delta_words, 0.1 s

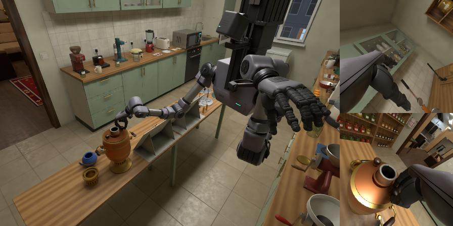R -296 785 984, 0 100 0, -99 0 16, 22, tips 15 30 124, 22 67 125, 5 66 125, -11 40 66, -27 38 59. L 272 250 327, 17 69 -70, 11 69 71, 96, tips 15 12 123, 26 -105 124, 5 -106 125, -16 -106 122, -40 -102 103. Base. Camera 1117, 2 55 83, 100 -4 0

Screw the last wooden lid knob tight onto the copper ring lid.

R left 1 cw 16 close 18t501512496i499492498m500493498r500500498l500500497 L right 0 B500500500
